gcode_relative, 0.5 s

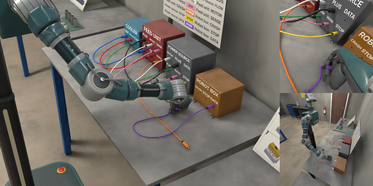R 550 -333 -2, -10 18 -98, 85 53 1, 1, tips 13 36 105, 19 58 108, 7 45 62, -10 43 56, -22 42 51. Base. Camera -196 -1412 989, 39 73 -57, 88 -48 0

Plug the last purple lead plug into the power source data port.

G91 G1 X0.0 Y0.0 Z0.0 A0.0 B0.0 C0.0 S9.9
M100 (thumb) -0.9 -9.9 2.1
M100 (index) -2.2 11.2 0.6
M100 (middle) 0.0 -1.0 1.9
M100 (ring) 0.1 -1.0 0.9
M100 (little) 0.5 -1.0 1.8
